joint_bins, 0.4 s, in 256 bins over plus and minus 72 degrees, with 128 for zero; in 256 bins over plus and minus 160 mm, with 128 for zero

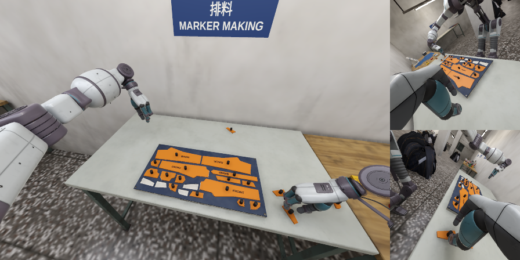R joints 84 82 -78 119 115 -51 -66, 501 -314 50, 1 7 -100, 8 99 7, 13, tips 21 34 153, 23 81 155, 9 54 93. L joints 103 46 -67 53 115 -107 -103, 785 424 175, -4 -6 -100, 43 90 -7, 13, tips 21 -35 154, 23 -81 155, 9 -54 92. Torso joints 438. Base. Camera 220 17 603, 76 15 -63, 20 -98 0

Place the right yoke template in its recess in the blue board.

126 127 127 127 127 130 126 2 128 133 128 129 120 128 128 128 128 128 128 128 128 128 128 128 27 128 128 128 128 128 128 128 128 128 128 128 128 128
